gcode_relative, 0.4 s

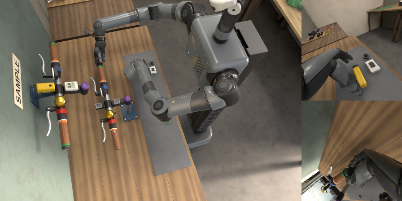R 588 -280 1021, 2 100 1, 26 0 -97, 25, tips 17 24 124, 25 67 125, 6 66 124, -14 43 56. L 339 -238 914, -34 0 -94, 2 100 0, 93, tips 17 8 123, 29 -101 125, 6 -102 125, -13 -40 67. Base. Camera 521 540 2210, -13 -39 -91, -97 25 3

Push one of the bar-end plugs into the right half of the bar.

T1 G91 G1 X4.5 Y4.6 Z-2.7 A2.7 B-0.2 C4.9 S10.8
T2 G91 G1 X0.0 Y0.0 Z0.0 A0.0 B0.0 C0.0 S92.7
